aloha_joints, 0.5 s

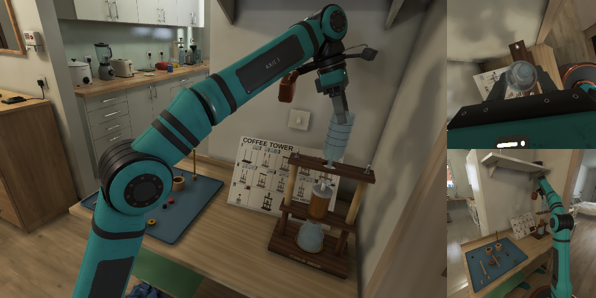R joints 57 15 49 -23 102 -124, 388 -652 489, -21 -36 -91, -87 50 0, 57. Base. Camera -217 -338 676, 90 -1 -44, 1 -100 4
[0.992, 0.270, 0.860, -0.394, 1.786, -2.169, 0.52, 0.000, 0.000, 0.000]

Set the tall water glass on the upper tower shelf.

[0.992, 0.254, 0.910, -0.391, 1.755, -2.156, 0.43, 0.000, 0.000, 0.000]
